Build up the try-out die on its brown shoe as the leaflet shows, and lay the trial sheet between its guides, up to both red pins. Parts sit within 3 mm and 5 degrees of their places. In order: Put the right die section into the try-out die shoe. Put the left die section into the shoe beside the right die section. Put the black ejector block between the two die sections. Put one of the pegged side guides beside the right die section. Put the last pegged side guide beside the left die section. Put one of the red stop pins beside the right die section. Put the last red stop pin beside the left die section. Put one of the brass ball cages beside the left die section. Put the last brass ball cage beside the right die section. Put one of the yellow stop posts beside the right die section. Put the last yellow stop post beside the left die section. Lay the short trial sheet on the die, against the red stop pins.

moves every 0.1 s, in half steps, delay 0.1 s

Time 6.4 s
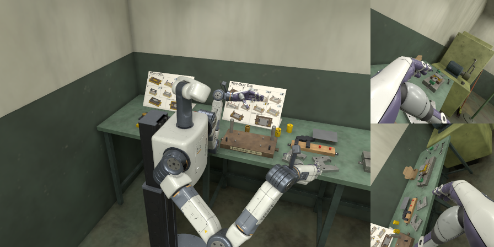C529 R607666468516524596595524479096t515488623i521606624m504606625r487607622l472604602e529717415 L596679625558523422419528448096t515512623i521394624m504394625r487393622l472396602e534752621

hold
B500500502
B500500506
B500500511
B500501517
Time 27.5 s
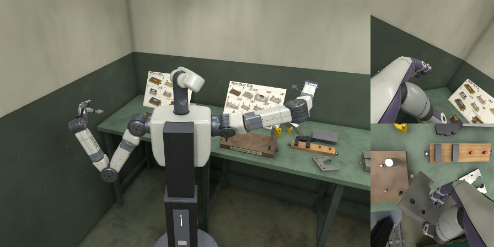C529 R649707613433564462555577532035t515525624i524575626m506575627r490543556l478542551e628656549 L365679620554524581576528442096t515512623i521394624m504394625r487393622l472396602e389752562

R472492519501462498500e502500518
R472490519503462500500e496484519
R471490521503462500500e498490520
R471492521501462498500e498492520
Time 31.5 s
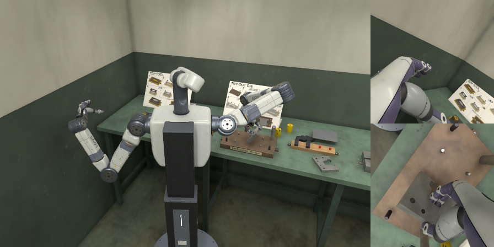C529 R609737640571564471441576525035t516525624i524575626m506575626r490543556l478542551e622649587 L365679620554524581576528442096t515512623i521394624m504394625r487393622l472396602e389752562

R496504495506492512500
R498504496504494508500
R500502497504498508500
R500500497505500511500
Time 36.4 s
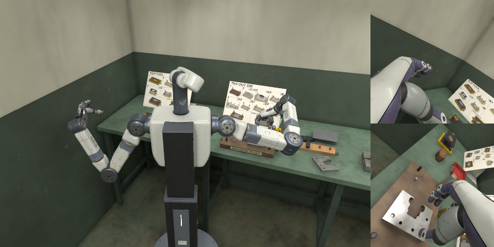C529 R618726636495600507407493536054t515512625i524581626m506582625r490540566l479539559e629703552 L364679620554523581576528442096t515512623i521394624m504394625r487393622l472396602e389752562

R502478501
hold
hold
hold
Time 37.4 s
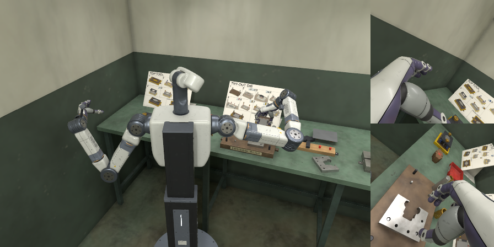C529 R617721638496600503409495542054t515512625i524581626m506582625r490540566l479539560e630698554 L364679620554523581576528442096t515512623i521394624m504394625r487393622l472396602e389752562

R491510523483520496500
R492512526483524496500e506468519
R493516527482528495500e506464516
R498518528481534492500e506452516
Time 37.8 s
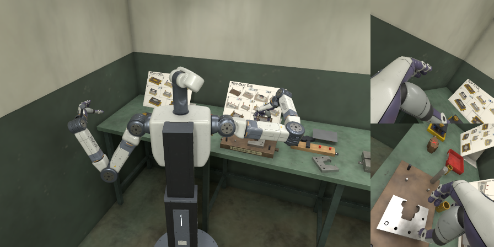C529 R615723642498600492416503554054t515512625i524581626m506582625r490540566l479539560e632692557 L364679620554523581576528442096t515512623i521394624m504394625r487393622l472396602e389752562

R503522527480540491500e503446517
R510522524481544489500e501444516
R520522517482548487500e499442512 Le504498498
R531524512484554484500e497436508
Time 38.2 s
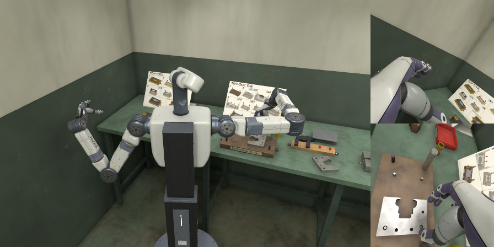C529 R617728647501597475440521577054t515512625i524581626m506582625r490540566l479539560e632677561 L364679620554523581576528442096t515512623i521394624m504394625r487393622l472396602e389752562

R545522505487558484500e494432505
R557522496490560483500e490428500
R571514489493566483500e486426492
R584508478498568482500e482424487
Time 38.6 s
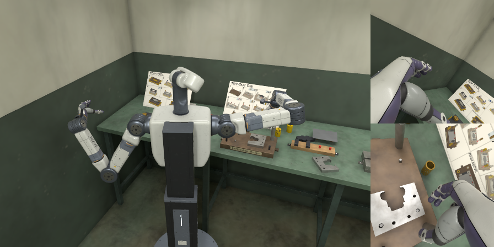C529 R629733647499594467483533593054t515512625i524581626m506582625r490540566l479539560e630662561 L364679620554523581576528442096t515512623i521394624m504394625r487393622l472396602e389752561

R596500465501568481500e478424482
R602492452505568482500e475426477
R608488441507570483500
R611484426510572483500
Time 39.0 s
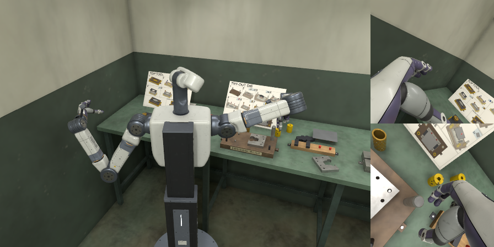C529 R651732637495596471535529589054t515512625i524581626m506582625r490540566l479539560e625647556 L364679620554523581576528442096t515512623i521394624m504394625r487393622l472396602e389752561

R610482414510572483500
R605478403510572485500e470450469
R594478398512568486500e475462470
R585480396512564486500e475466473
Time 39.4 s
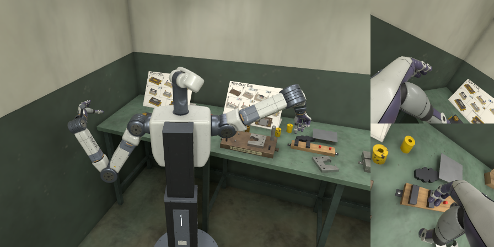C529 R673727618493598483578516561054t515512625i524581626m506582625r490540566l479539560e619636549 L364679620554523581576528442096t515512623i521394624m504394625r487393622l472396602e389752561

R574482398511560488500e476470478
R562480405510554490500e479474481
R550482415510544490500e481478482
R540484426509538491500e483482486
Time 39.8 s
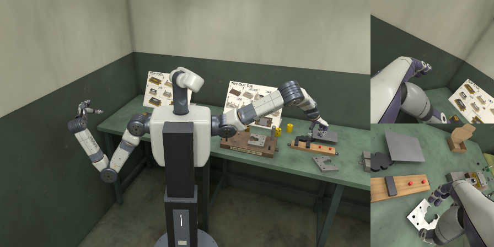C529 R686724600495600492595507530054t515512625i524581626m506582625r490540566l479539560e616632545 L364679620554523581576528442096t515512623i521394624m504394625r487393622l472396602e389752561

R533486435507532493500e486486488
R526488450506524495500e490490490
R517492463503518495500e492492494
R509496477502510497500
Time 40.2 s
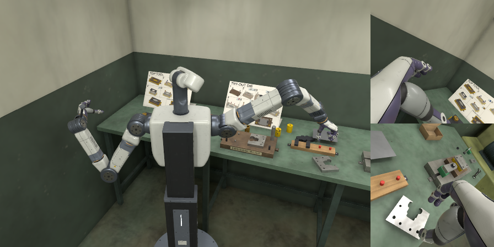C529 R693721587499600499600501508054t515512625i524581626m506582625r490540566l479539560e613629542 L364679619554523581576528442096t515512623i521394624m504394625r487393622l472396602e389752562

R504496491501504498500
hold
hold
hold
R500516500t500497500i500503500m500502500
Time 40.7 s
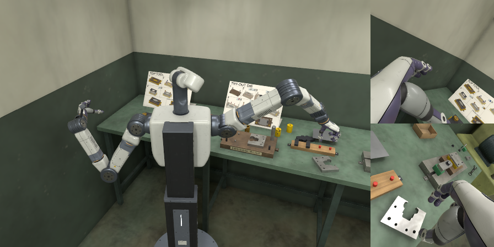C529 R693720586500600500600500506054t515512625i524581626m506582625r490540566l479539560e612628541 L364679620554523581576528442096t515512623i521394624m504394625r487393622l472396602e389752562

R500534500
R500556500m500502500
R500570503
R499584502
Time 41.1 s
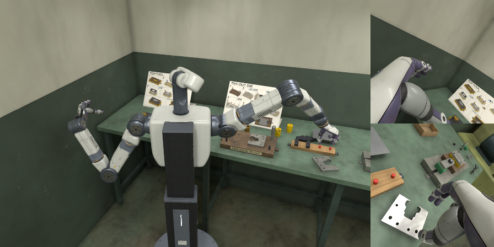C529 R693729586500600500600500506059t515510625i524584626m506584625r490540566l479539560e616632545 L364679620554523581576528442096t515512623i521394624m504394625r487393622l472396602e389752562

R500588500
R500584500
R500576500
R501556498
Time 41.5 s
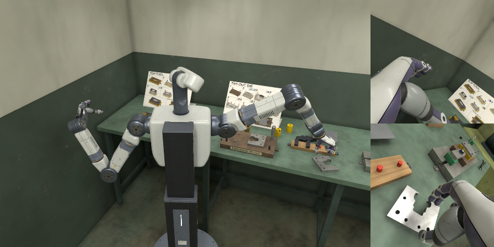C529 R693747586500600500600500506059t515510625i524584626m506584625r490540566l479539560e622641549 L364679620554524581576528442096t515512623i521394624m504394625r487393622l472396602e389752562

R500538500
R502518501
hold
hold
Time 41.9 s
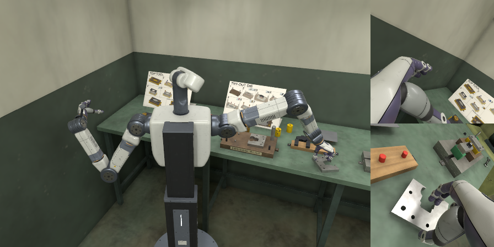C529 R693754586500600500600500506059t515510625i524584626m506584625r490540566l479539560e624645549 L364679620554523581576528442096t515512623i521394624m504394625r487393622l472396602e389752561

hold
hold
R500510500i500501500
R500524500t500508499i500497499m500496499r500500499l500500499
R500534500t500502500m500498500r501500500l501500500
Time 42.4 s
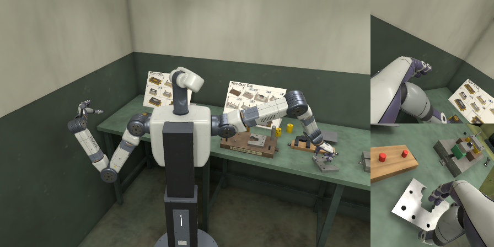C529 R693756586500600500600500506057t515511625i524584626m506583625r490540566l478539560e625647549 L364679620554523581576528442096t515512623i521394624m504394625r487393622l472396602e389752562

R500538500t500511499i499495500m500494499r500500499l500500499
R500532500t500498500i500500501m500500501r500500501l500499500
R500526500i500501500m500501500
R500514500l500500501
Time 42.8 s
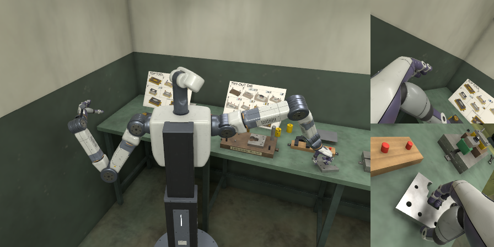C529 R694763586500600500600500506052t515514624i524581626m506581625r490540566l478539559e627652549 L364679620554523581576528442096t515512623i521394624m504394625r487393622l472396602e389752562

hold
hold
Rt500506500i500495500m500495500
R500500500
Ri500495500m500495500
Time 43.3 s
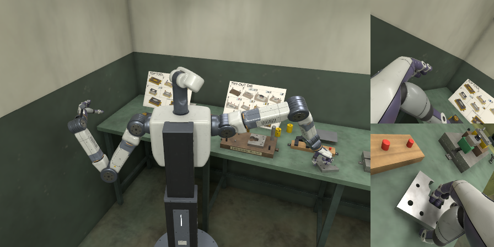C529 R693764586500600500600500506049t515515624i524579625m506579625r490540566l478539560e627653549 L364679620554523581576528442096t515512623i521394624m504394625r487393622l472396602e389752562

Rt500504500i500495500m500495500
Rt500504500i500495500m500495500
Ri500496500m500495500
Rt500499500i500501500m499500500
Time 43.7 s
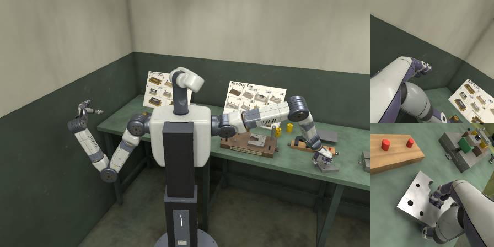C529 R694764586500600500600500506039t515519625i524574625m506573625r490540566l478539560e627653549 L364679620554523581576528442096t515512623i521394624m504394625r487393622l472396602e389752562

Rt501512498i499495499m500495498r500500498l501500498
Rt502525493i499488497m500489496r500500497
Rt503534489i499483496m500484495r500500497l501500497
Rr500500497
Ri498483496m499483495r500500497l501500497
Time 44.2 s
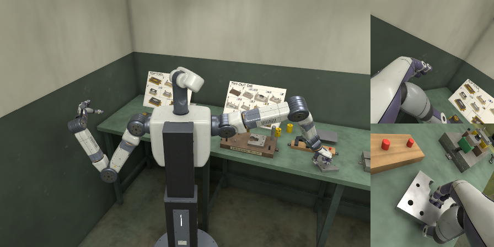C529 R693764586500600500600500506035t515522624i524572625m507572625r490540563l479539557e627653549 L364679620554523581576528442096t515512623i521394624m504394625r487393622l472396602e389752562

R500498500r500500497
R497494498500500507500t503533489r500500497l500500498
R495488497498500516500r500500497l500500498
R493482495498500520500
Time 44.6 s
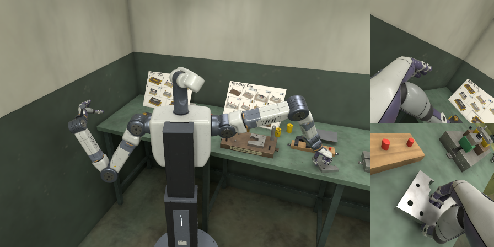C529 R693763586494600499600506506035t515522624i524572625m507572625r490540559l479539554e627652551 L365679620554524581576528442096t515512623i521394624m504394625r487393622l472396602e389752562

R491474496498500523500r500501498l500501498
R487474498499500526500
R487472498499500533500
R488472496500500539500m499483494r499501499l500501499
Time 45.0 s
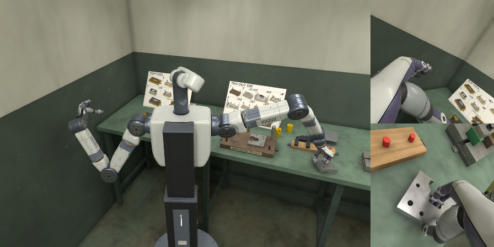C529 R691760585479598498598521506035t515522624i523572625m506572625r490541558l479540552e627651550 L365679620554524581576528442096t515512623i521394624m504394625r487393622l472396602e389752562

R490466498500500542500
R491468496497500542500
R492472497498500540500r500501499l500501499
R494476498498500538500
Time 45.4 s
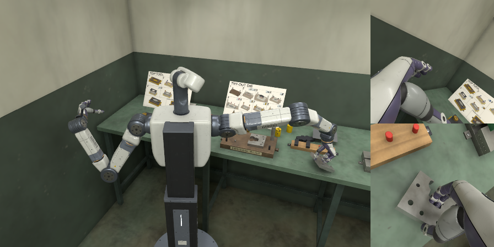C529 R688754584451587497587549505035t515522624i523573625m506573625r490542557l478541551e628658545 L365679620554524581576528442096t515512623i521394624m504394625r487393622l472396602e389752561

R495478497497500539500
R495474497497500539500
R495454497499498533500
R496426495498500523500
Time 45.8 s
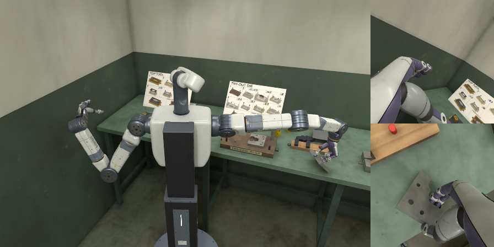C529 R687748584427568495568573505035t516525624i524575626m506575626r490542556l478542551e632673553 L365679620554524581576528441096t515512623i521394624m504394625r487393622l472396602e389752561

R497398493499500512500t502527490i498478494m499478491r500501500
R495380497499500504500
R490372503500502500500
R480380511
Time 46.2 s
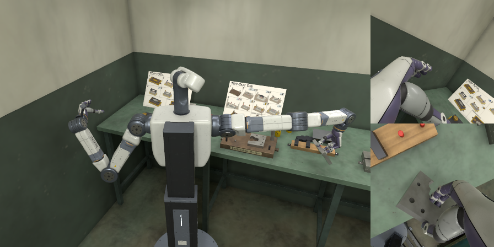C529 R686730583423564495564577504035t516526624i524576626m506576626r490543556l478542551e632672553 L365679620554524581576528442096t515512623i521394624m504394625r487393622l472396602e389752562

R458394524500504500500e482432463
R438414539500508500500e475428456
R419434548500510500500e472432453
R409454556501512498500
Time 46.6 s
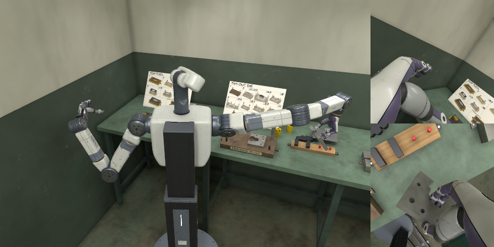C529 R675709591423564499564577500035t516526624i523576626m506576626r490543556l478542551e627656544 L365679620553524581576528442096t515512623i521394624m504394625r487393622l472396602e389752562

R407474559500512500500t501526491i498477494
R407484562502514501500
R406490564502514501500
R406490561501512498500
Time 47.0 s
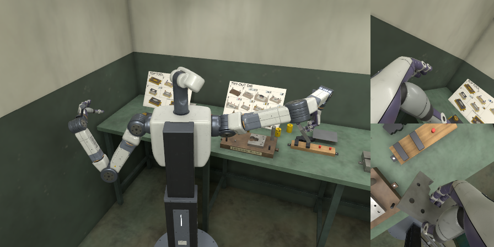C529 R655706604423564506564577494035t515526624i523576626m506576626r490543556l478542551e623649537 L365679620553524581576528442096t515512623i521394624m504394625r487393622l472396602e389752561

R406492561501512498500e492492490
R405492562503514500500e497494498
R405494562502514501500
R406492561500512500500
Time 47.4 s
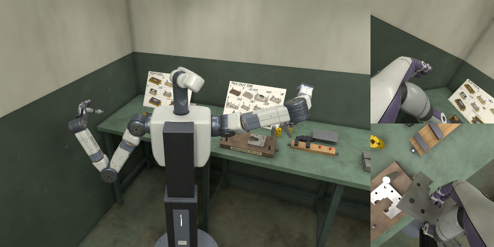C529 R637706616424564512563577489035t515526624i523576626m506576626r490543556l478542551e622647536 L365679620554524581576528442096t515512623i521394624m504394625r487393622l472396602e389752561

R405492562501512498500
R405494562501512498500
R406496561500512500500
R410498559500512500500
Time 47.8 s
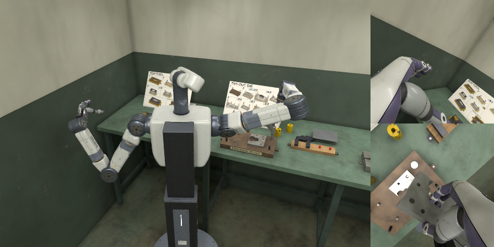C529 R614707631426564519562576483035t515526624i523576626m506576626r490543556l478542551e624647543 L365679620554524581576528442096t515512623i521394624m504394625r487393622l472396602e389752561

R409506560503514500500
R410516559503512500500
R415534555500512500500e515524565
R427550549500510500500e511518564
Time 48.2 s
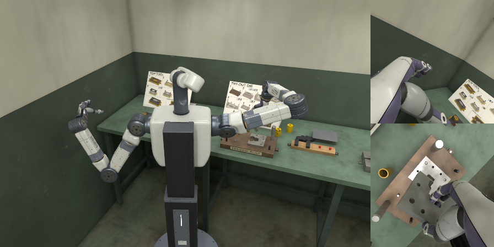C529 R595712644428564526560577477035t515525624i523576626m506576626r490543556l478542551e627652555 L365679620554524581576528442096t515512623i521394624m504394625r487393622l472396602e389752561

R446568535501508498500
R464574523
R483564510
R495542504
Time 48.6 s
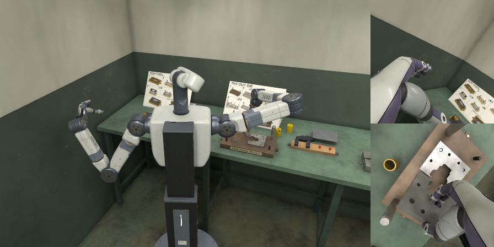C529 R587726649429564529559577475035t515525624i523576626m506576626r490543556l478542551e628654563 L365679620554524581576528442096t515512623i521394624m504394625r487393622l472396602e389752562

R501518498
R500500497500502500500t502525492m500477490
hold
hold
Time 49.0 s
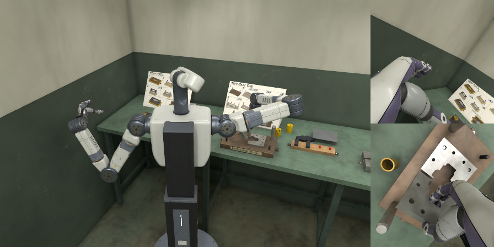C529 R586731650429564530559577475035t515525624i524575626m507575626r490543556l478542551e629657565 L365679620554524581576528442096t515512623i521394624m504394625r487393622l472396602e389752562

R501492498
R504492498 B500500501
R505492496 B499500502
R506492495501502498500 B498501504
